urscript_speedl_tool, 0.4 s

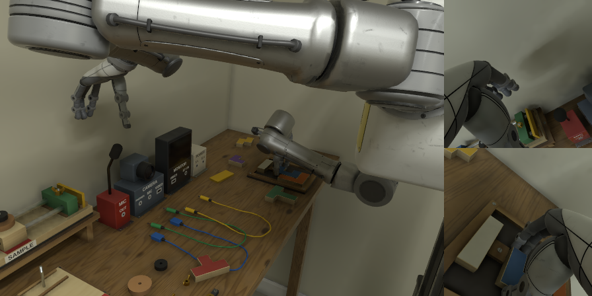R 247 591 1214, 0 100 0, 49 0 87, 54, tips 13 14 134, 26 84 136, 7 84 135, -11 46 60. L -249 292 822, 0 100 0, 91 0 -42, 104, tips 9 10 133, 25 -112 135, 6 -113 135, -11 -113 131. Base. Camera 621, 2 40 92, 100 -6 0

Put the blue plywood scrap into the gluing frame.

speedl(in_tool([-0.001, 0.000, -0.001, 0.00, 0.00, 0.00]), a=5) # right
rq_move(115) # right
set_thumb([0.000, -0.060, 0.008]) # right
set_index([0.002, 0.028, 0.003]) # right
set_middle([0.001, 0.029, 0.006]) # right
set_ring([0.000, 0.000, 0.000]) # right
speedl(in_tool([0.000, 0.000, 0.000, 0.00, 0.00, 0.00]), a=5) # left
rq_move(0) # left
set_thumb([0.000, 0.000, 0.000]) # left
set_index([0.000, 0.000, 0.000]) # left
set_middle([0.000, 0.000, 0.000]) # left
set_ring([0.000, 0.000, 0.000]) # left
set_base([0.000, 0.000, 0.000])
